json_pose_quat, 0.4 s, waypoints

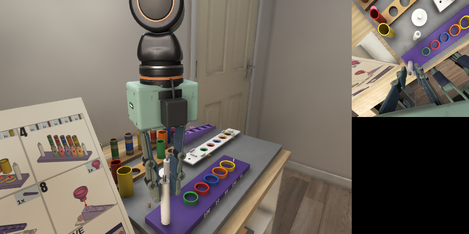R 405 210 120, 0 0 -100, -37 -93 0, 26. Base. Camera 193 414 345, 64 -70 -32, -74 -67 -1
{"arm": {"position": [0.405, 0.210, 0.120], "rotation": [0.000, 0.982, -0.189, 0.001], "gripper": 0.026}, "base": [0.000, 0.000, 0.000]}

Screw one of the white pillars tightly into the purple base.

{"arm": {"rotation": [0.003, 0.981, 0.192, 0.002]}}
